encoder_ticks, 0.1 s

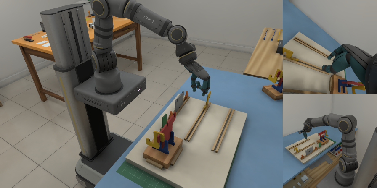R joints 29 9 32 105 -32 35 41, 534 -19 163, 1 -2 -100, 95 -32 1, 15, tips 13 20 105, 13 59 105, 6 36 62. Torso joints 465. Base. Camera 707 -646 586, -47 68 -56, 84 54 -5
2375,2152,2415,3247,1682,2446,2518,15,13,20,105,13,59,105,6,36,62,465,0,0,2048

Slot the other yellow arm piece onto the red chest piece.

2385,2187,2479,3235,1726,2415,2401,15,13,20,105,13,59,105,6,36,62,465,0,0,2048
